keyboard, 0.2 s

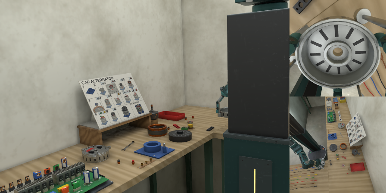R 490 420 1675, 0 100 0, 97 -1 -23, 128, tips 0 -72 153, 63 36 153, -62 36 153. Base. Camera 552, -1 18 98, 100 6 0

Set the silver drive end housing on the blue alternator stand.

> x15 B 1 0 2.0
